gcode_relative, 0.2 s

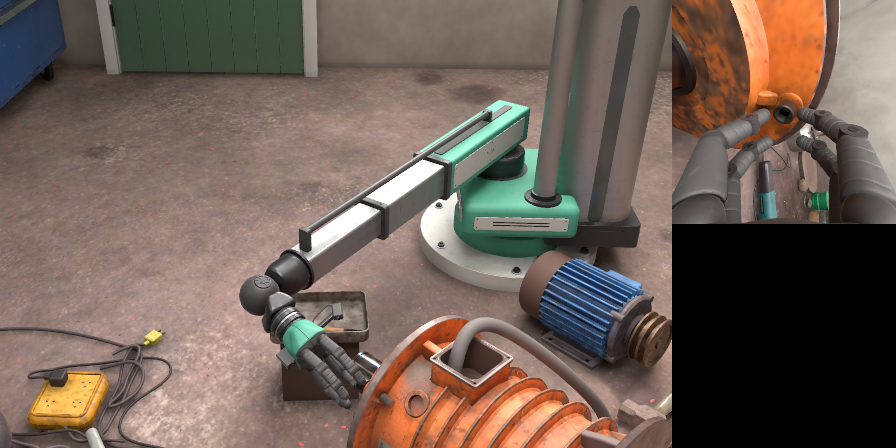R 391 917 275, -70 66 -28, 8 46 88, 29, tips 18 -22 147, 18 22 147, -18 22 147, -18 -22 147. Camera 349 1907 1184, 6 -86 -51, -100 -6 -1

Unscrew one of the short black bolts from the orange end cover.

G91 G1 X-2.2 Y-1.9 Z-5.2 A-13.6 B9.9 C-6.2 S23.1
M100 (thumb) 0.0 4.9 0.0
M100 (index) 0.0 -5.0 0.2
M100 (middle) 0.0 -5.0 -0.4
M100 (ring) 0.0 4.7 -0.2
